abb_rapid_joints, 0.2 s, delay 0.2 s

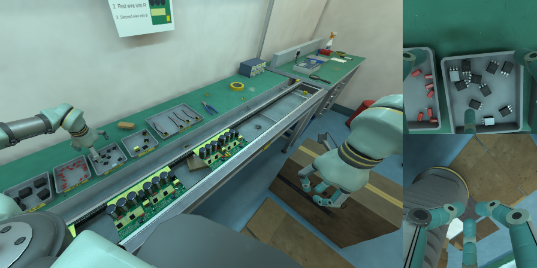R joints 109 44 -101 125 -110 99 -30, 421 -162 278, 1 0 -100, -20 -98 0, 17, tips 0 -17 146, 14 8 146, -14 8 147. L joints 76 93 -92 94 -128 76 -15, 376 682 129, 14 24 -96, 99 -2 14, 120, tips 0 68 147, 58 -34 147, -59 -34 147. Torso joints 356. Base. Head 22 42. Camera 128 52 671, 67 27 -69, 38 -93 1
T_ROB_R: MoveAbsJ [109.1,43.8,-101.3,125.0,-109.6,99.4,-29.5], vmax, fine, tool0;
T_ROB_R: g_MoveTo 16.8;
T_ROB_R: Set_thumb [0.0,-16.5,146.4];
T_ROB_R: Set_index [14.2,8.3,146.4];
T_ROB_R: Set_middle [-14.2,7.9,146.8];
T_ROB_L: MoveAbsJ [75.6,92.8,-92.3,93.5,-128.1,76.3,-15.1], vmax, fine, tool0;
T_ROB_L: g_MoveTo 119.5;
T_ROB_L: Set_thumb [0.0,68.0,146.6];
T_ROB_L: Set_index [58.4,-33.8,146.6];
T_ROB_L: Set_middle [-58.7,-33.8,146.7];
Set_torso [356.3];
Set_base [0.0,0.0,0.0];
Set_head [22.1,42.1];

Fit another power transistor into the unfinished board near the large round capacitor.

T_ROB_R: MoveAbsJ [109.0,43.7,-101.3,124.9,-109.6,99.4,-29.5], vmax, fine, tool0;
T_ROB_R: g_MoveTo 16.5;
T_ROB_R: Set_thumb [0.0,-16.3,147.1];
T_ROB_R: Set_index [14.0,8.2,147.1];
T_ROB_R: Set_middle [-13.8,8.2,146.9];
T_ROB_L: MoveAbsJ [76.6,92.9,-90.6,93.8,-127.0,81.2,-25.3], vmax, fine, tool0;
T_ROB_L: g_MoveTo 90.6;
T_ROB_L: Set_thumb [0.0,58.2,146.7];
T_ROB_L: Set_index [42.1,-24.1,146.7];
T_ROB_L: Set_middle [-42.2,-24.0,146.7];
Set_base [-0.1,0.1,0.0];
Set_head [22.0,42.1];
